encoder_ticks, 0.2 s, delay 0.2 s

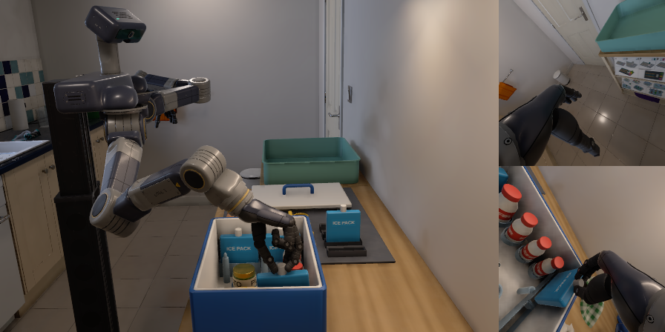R joints 89 64 -43 65 64 -75 -55, 400 -699 203, 10 -31 -95, 99 8 8, 9, tips 15 34 125, 24 58 125, 6 58 126, -10 43 56, -22 41 51. L joints 42 98 80 99 -62 -101 -90, 162 627 274, 0 0 -100, -71 -71 0, 96, tips 15 12 123, 21 -106 124, 4 -106 125, -13 -107 122, -28 -104 102. Torso joints 640. Base. Camera 236 -1447 612, 14 95 -27, 99 -16 -4
3060,2781,1558,2786,2777,1197,1427,9,15,34,125,24,58,125,6,58,126,-10,43,56,-22,41,51,2521,3163,2957,3178,1340,895,1019,96,15,12,123,21,-106,124,4,-106,125,-13,-107,122,-28,-104,102,640,0,0,2048

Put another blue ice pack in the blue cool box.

3060,2773,1557,2786,2773,1203,1423,0,16,52,118,22,49,121,6,48,121,-10,43,55,-21,41,51,2521,3163,2958,3178,1341,895,1019,96,15,12,123,21,-106,124,4,-106,125,-13,-107,122,-28,-104,102,641,0,0,2048
